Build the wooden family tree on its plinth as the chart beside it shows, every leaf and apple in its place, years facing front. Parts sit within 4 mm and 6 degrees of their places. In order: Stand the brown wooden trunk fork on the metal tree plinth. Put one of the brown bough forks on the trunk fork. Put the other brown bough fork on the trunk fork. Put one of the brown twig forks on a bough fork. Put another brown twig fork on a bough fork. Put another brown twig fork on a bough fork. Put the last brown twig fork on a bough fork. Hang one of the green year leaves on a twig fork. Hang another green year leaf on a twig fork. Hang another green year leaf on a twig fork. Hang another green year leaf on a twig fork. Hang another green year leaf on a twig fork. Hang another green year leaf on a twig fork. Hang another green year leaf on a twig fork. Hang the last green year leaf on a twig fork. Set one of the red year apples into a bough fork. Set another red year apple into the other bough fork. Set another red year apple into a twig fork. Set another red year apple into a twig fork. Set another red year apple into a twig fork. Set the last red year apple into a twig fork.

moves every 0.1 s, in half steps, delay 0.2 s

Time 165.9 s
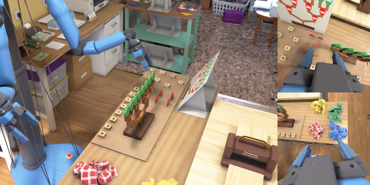C535 R399711478562578490485500401094e349709549 L533729641555581478464499407064e424704656

L524524497
L508508496
L500500498
L498498500
hold
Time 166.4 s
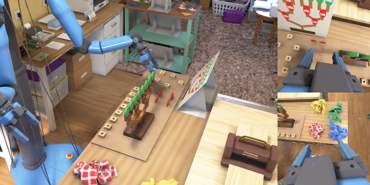C535 R399711478562578490485500401094e349709549 L539735642555580476460500408064e428702656

R500502500 L500504500
R500510500e500510500 L500512500e498510500
R500522500e500524500 L500522500e498524500
R500534500e500536498 L500532500e500536500
R500542500e500540500 L500540500e500540500
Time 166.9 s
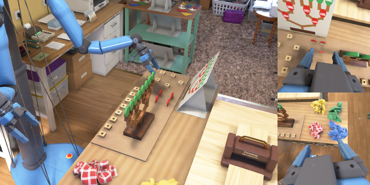C535 R399713478562578490485500401094e349712550 L539737642555580476460500408064e428704656

R500550500e500542506 L500550500e498542500
R500548500e500540504 L500550500e498542500
R500540500e500540500 L500542500e498542500
R500538500e500540500 L500538500e498540500
R500540500e500540500 L500538500e498540500
